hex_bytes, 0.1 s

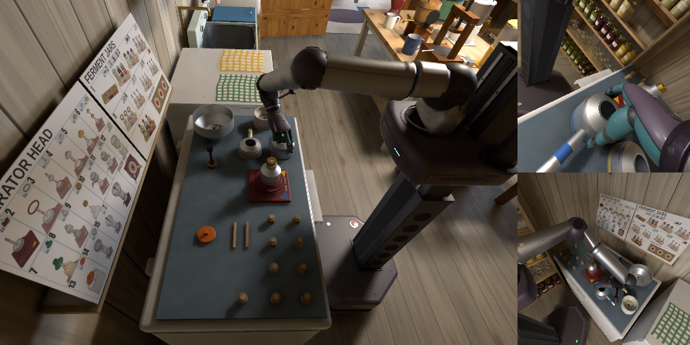R 125 736 773, 5 99 -12, 43 -13 -89, 92, tips 15 -6 125, 24 101 125, 6 101 126, -9 40 63, -21 39 57. Base. Camera 801, 3 77 64, 100 -4 0

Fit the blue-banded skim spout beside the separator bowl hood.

8008008008008008003608008167FF7FF7EE801800800800800800800800800800800800800
